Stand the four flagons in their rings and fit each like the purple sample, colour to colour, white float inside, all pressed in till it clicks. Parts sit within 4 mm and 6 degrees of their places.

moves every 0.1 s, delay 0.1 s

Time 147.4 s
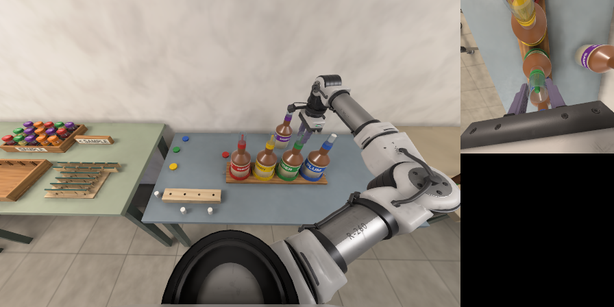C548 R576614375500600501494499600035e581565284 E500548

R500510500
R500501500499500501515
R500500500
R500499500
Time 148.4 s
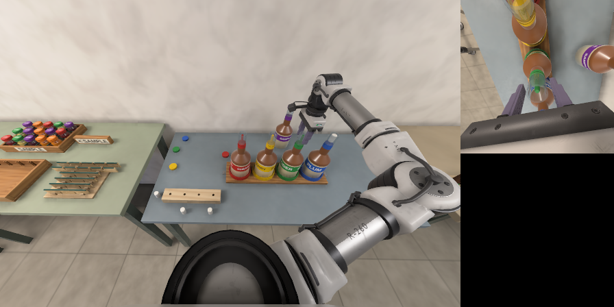C548 R576613374499600501494499600050e580564284 E500548

R499477499
R494474496
R487478491
R475481483
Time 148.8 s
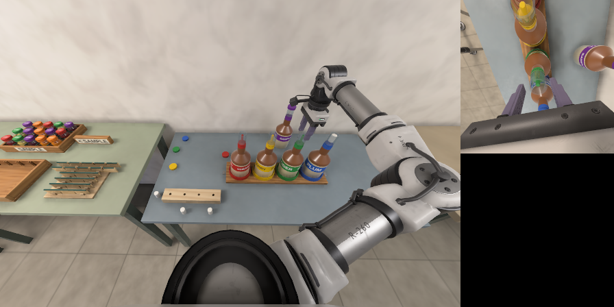C548 R575606374499600501494499600050e580561283 E500548

R463484476500499500497
R457493472500496500500
R455504472499492500500
R456517474499490501500
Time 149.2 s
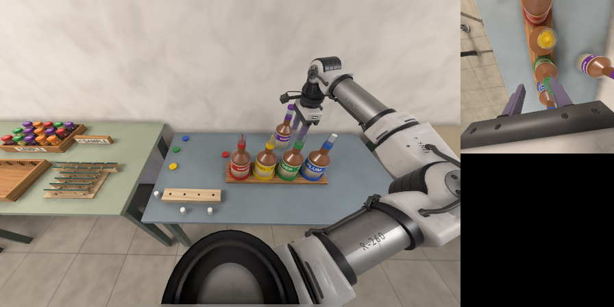C548 R561600364500600501492499600050e582556276 E500548

R458525476500489501496
R460531478500489501500
R462533479500488500500
R462535480499487500500
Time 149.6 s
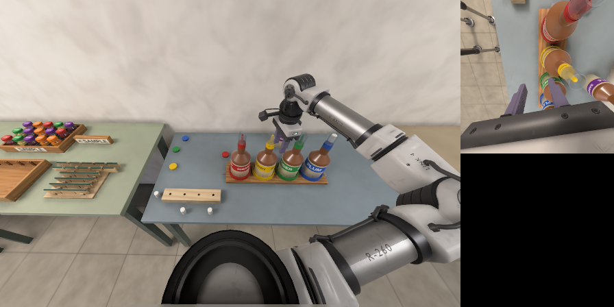C548 R543609354500600501477499597043e584560272 E500548

R463536481499487501495e502521505
R462536481500488501500
R463535481500488500500
R462535481500487500500
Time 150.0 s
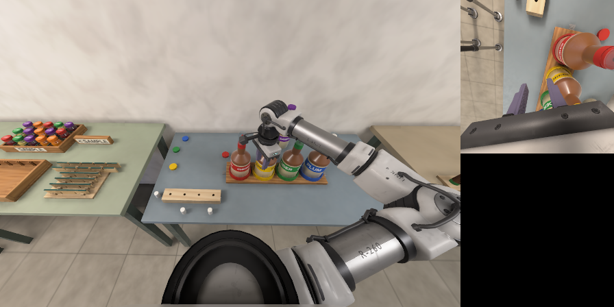C548 R527625345500600500459500591038e584568274 E500548

R461534481500487501500
R461533481500487501500
R461533481500488500500
R461532480500488500500
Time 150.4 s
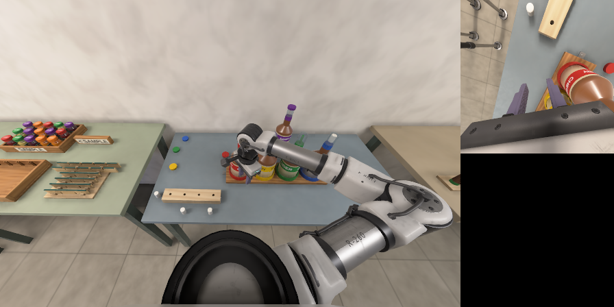C548 R511639337500600500443499582038e583575281 E500548

R460531480500489500500e486521527
R459530480500490500500
R459530479500491500500
R459529479500494500500
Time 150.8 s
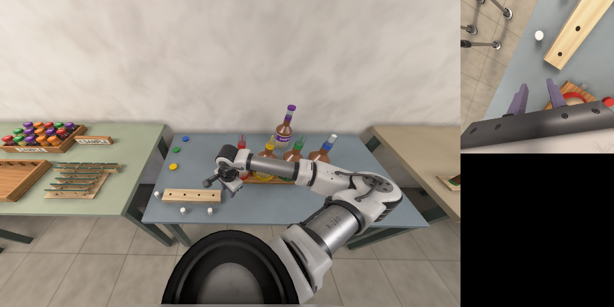C548 R494653328500600500430500571038e577584292 E500548

R460527480500497501500
R467522484
R477516488500499500500e483519516
R488508493e491512508
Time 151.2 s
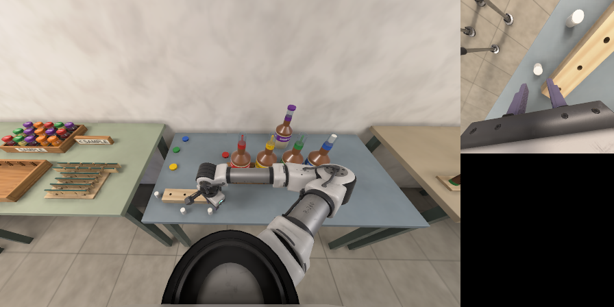C548 R478665320500600500426500567038e567592305 E500548

R496503498
hold
hold
R501509500
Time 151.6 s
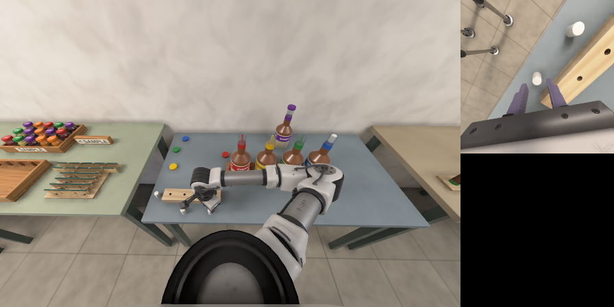C548 R475667318500600500425500567038e564595307 E500548

R502517500
R501516501
R501511500
R500505500
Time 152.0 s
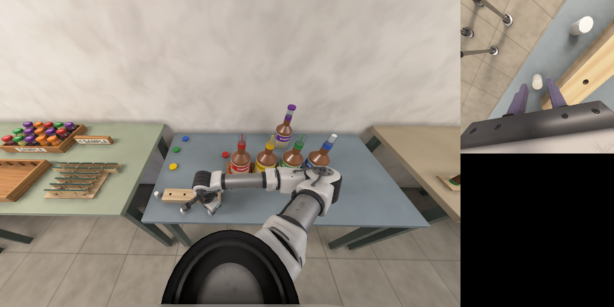C548 R475672318500600500425500567038e564597307 E500548

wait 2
R500500500500500500480
hold
R500501500
hold
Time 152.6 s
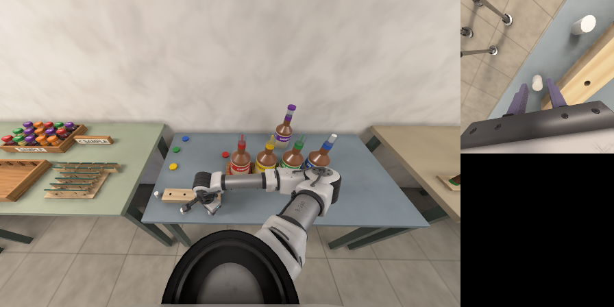C548 R475673318500600500425500567038e564598307 E500548

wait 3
R500500500500500500497
hold
hold
R501487501
R503474502
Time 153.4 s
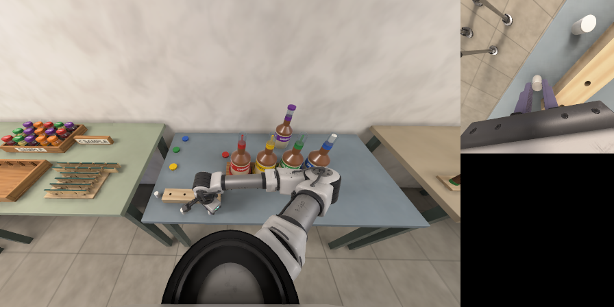C548 R475673318500600500425500567020e564598307 E500548

R512465507e512480492
R523461512e520477482
R532462517500502500500
R536466520500503500500
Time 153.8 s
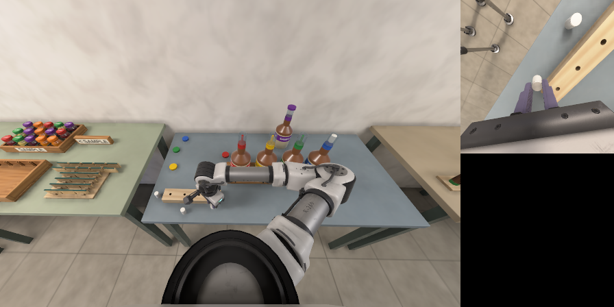C548 R480660321500600500425500567020e569590303 E500548

R538469522500504500500
R539470522500505500500
R539470522500506500500
R538469521500506500500
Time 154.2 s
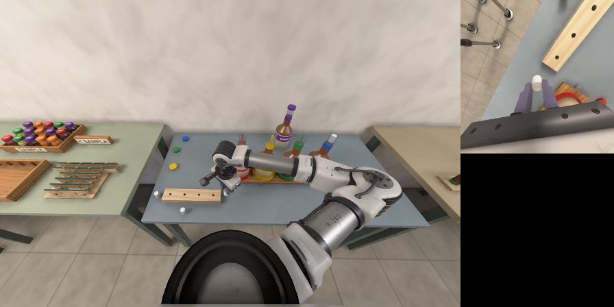C548 R496646330499600501429499571020e578579291 E500548

R537468520500506500500e510485477
R537467520500506500500e507486481
R535465520500506500500e505485485
R534463519500506499500e503483489
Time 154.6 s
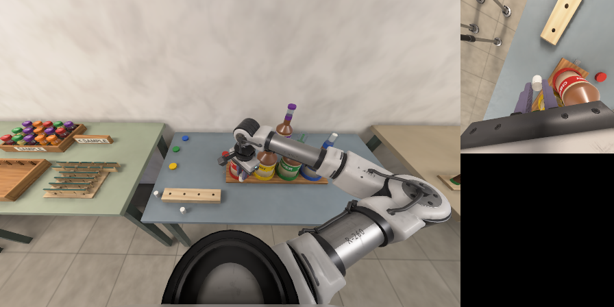C548 R512631339499600501436499577020e582572281 E500548

R533463518499507499500
R533462518500507500500
R532462518500506500500
R533462518500506500500
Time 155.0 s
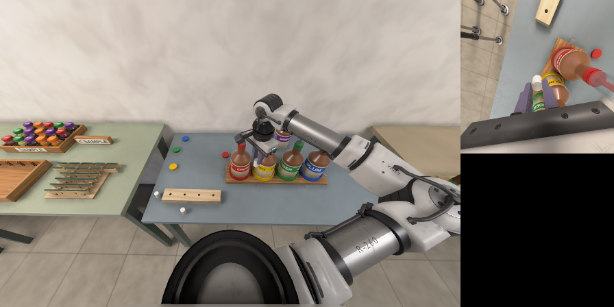C548 R526616347499600500444499583020e583565276 E500548

R535464519500507500500
R537468520500506499500
R540473521500506499500
R542478523500506500500
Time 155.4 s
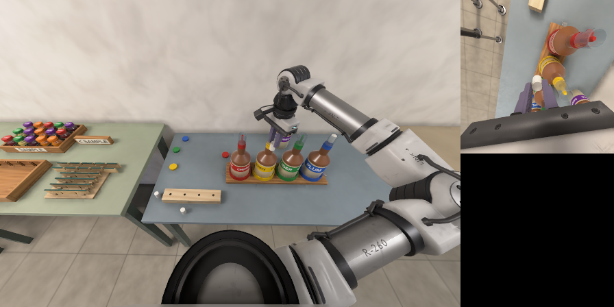C548 R541600355499600500452500587020e582559276 E500548

R545486524500505500500
R546493525500504499500
R546501525
R544506524
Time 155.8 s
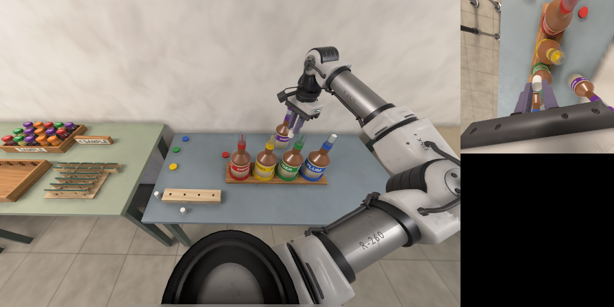C548 R559593365499600500458500591020e580556279 E500548

R536510519
R525511513
R513508507
hold
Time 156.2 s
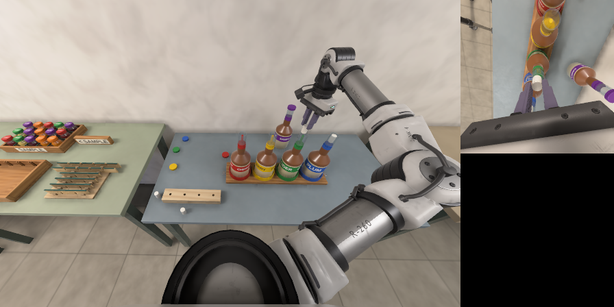C548 R575596374499600500459500591020e578558285 E500548

hold
hold
R500505500
R500509500500501500500
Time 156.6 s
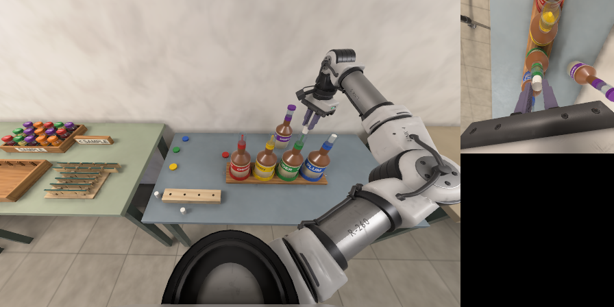C548 R576597374500600500459500591020e578558286 E500548

R500512500
R500513500
R500514499
R500513500
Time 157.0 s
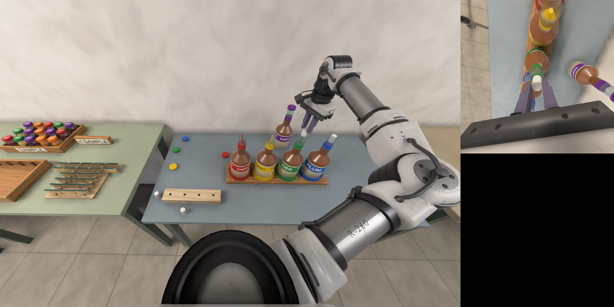C548 R576602374500600500460500591020e579561285 E500548

R500510500
R499507500
R500504500
hold
